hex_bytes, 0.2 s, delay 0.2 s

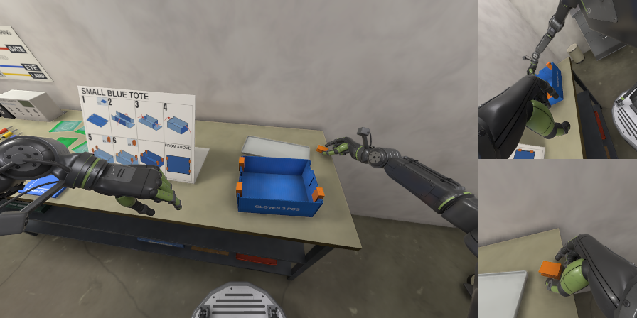R 387 500 548, -63 66 41, 54 -1 84, 26, tips 15 18 124, 15 74 126, 6 44 75, -10 40 66, -21 39 60. L -171 352 184, 25 97 1, -96 25 -8, 34, tips 15 -13 124, 15 -81 125, 7 -44 74, -10 -40 66, -21 -39 60. Base. Head 0 46. Camera 521, 0 72 70, 100 0 0

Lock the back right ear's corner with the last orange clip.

800800800800800800D4180181780080B7CF801800800800800800800800800800800800800800800800A4F800800800800800800800800800800800800800800800800800800800800
